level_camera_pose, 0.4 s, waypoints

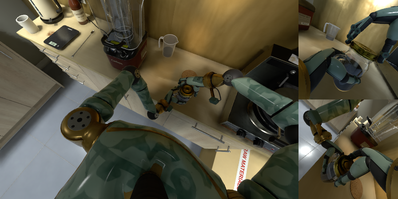R 185 487 256, 0 100 -1, -80 0 60, 78, tips 13 -6 105, 18 85 106, 4 84 106. L 179 553 257, 96 28 8, 9 0 -100, 65, tips 13 -2 105, 17 -79 106, 3 -79 105. Camera 610, 0 92 39, 100 0 0
R546622314500600499420500560078t500500500i500500500m500500500 L545638314596528508509500400065t500500500i500500500m500500500

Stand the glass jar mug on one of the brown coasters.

R546622314500600500412500547078i500499500 L545638314596528509510500400050t503455490i499530497m500516498
